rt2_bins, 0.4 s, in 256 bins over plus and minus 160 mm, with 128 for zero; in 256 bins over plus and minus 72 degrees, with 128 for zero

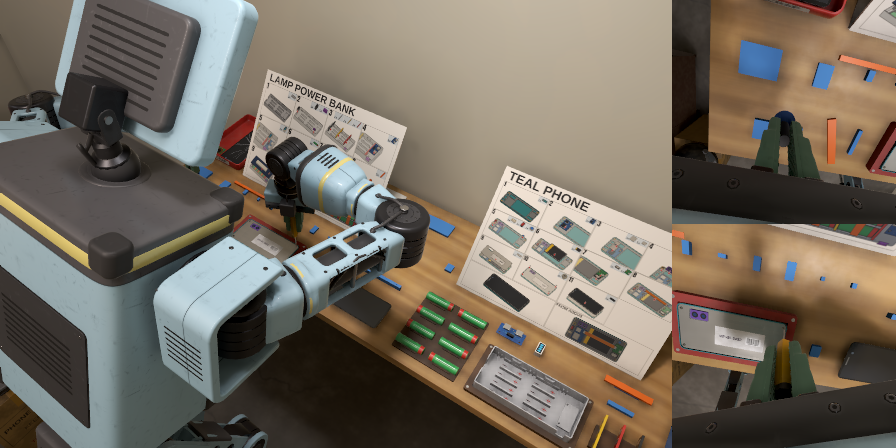R 422 -35 100, 0 1 -100, 42 -91 0, 13. L 434 318 88, 0 0 -100, -1 -100 0, 10. Base. Camera -218 -632 1075, 54 40 -75, 59 -81 -1

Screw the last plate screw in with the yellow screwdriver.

0 129 128 128 128 128 215 255 128 128 128 128 128 128 253 128 128 128
